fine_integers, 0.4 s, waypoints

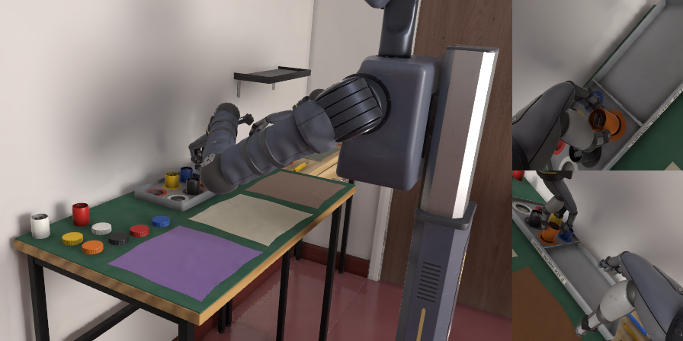R 496 -283 122, 27 12 -96, 87 41 29, 96, tips 15 -12 123, 21 106 124, 4 106 125, -13 107 122, -28 104 102. L 593 -68 64, 0 0 -100, -95 30 0, 32, tips 16 -22 124, 24 -69 126, 6 -69 125, -11 -43 56, -22 -41 51. Base. Camera -226 1129 541, 45 -84 -31, -87 -49 5
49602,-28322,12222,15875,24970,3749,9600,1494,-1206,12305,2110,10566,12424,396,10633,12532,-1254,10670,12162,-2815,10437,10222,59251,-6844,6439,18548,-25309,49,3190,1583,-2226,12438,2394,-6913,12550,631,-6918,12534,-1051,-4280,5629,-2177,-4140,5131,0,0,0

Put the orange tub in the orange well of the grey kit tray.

49634,-28324,12259,15874,24970,3747,9600,1492,-1200,12307,2112,10562,12425,393,10631,12533,-1256,10666,12164,-2816,10434,10224,59218,-6853,5957,18558,-25304,53,1691,1802,-4345,11926,2281,-5887,12330,604,-5905,12204,-1074,-4312,5610,-2093,-4029,5269,2,1,-2
